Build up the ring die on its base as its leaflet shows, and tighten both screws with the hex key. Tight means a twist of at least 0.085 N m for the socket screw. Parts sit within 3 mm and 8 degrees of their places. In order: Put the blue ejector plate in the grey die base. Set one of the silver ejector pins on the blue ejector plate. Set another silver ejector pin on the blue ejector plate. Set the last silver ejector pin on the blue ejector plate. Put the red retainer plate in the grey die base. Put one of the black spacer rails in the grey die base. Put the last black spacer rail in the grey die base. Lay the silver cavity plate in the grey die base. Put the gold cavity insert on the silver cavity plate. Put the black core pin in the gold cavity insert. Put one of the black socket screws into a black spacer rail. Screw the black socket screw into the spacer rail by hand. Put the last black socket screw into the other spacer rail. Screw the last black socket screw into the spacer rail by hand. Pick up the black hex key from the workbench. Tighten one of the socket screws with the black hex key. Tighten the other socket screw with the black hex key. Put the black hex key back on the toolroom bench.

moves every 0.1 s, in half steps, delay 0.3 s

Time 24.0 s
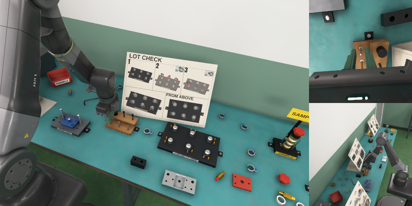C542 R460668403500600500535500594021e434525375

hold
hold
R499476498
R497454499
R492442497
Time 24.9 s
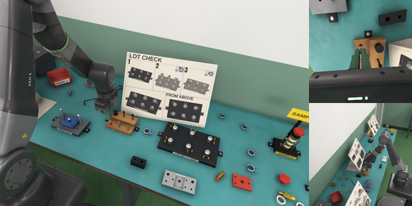C542 R459660403500600500535500594004e431520368

R415466496
R400478497
R393492496
R402504498
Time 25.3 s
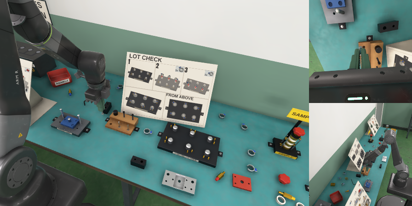C542 R450649403500600500535500594004e423514359

R420514498
R450526498
R477534498
R493536499
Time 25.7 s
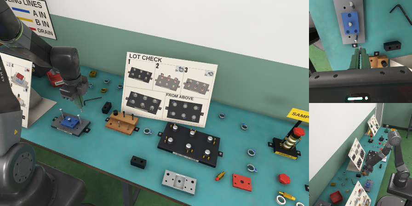C542 R428647402501600500535500594004e413511354

R497534499
R499524498
R501512497
R501504497
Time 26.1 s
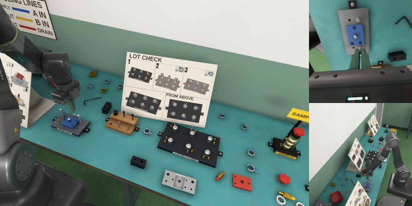C542 R421653402500600500535500594004e409514360

hold
hold
hold
R500500500
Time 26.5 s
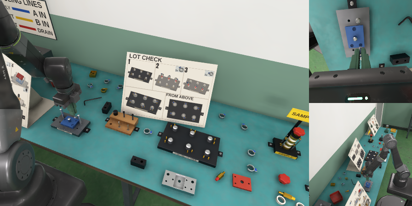C542 R421657402500600500535500594004e408516363

hold
R502504499
R501508497
R501510497
R500508500
R500508500
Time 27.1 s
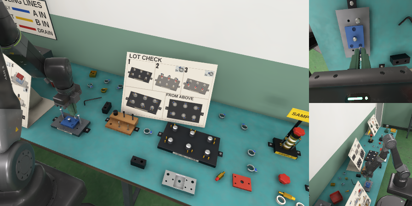C542 R421658402500600500535500594004e408516364

R499510498
R501510497
R501510497
R502508499
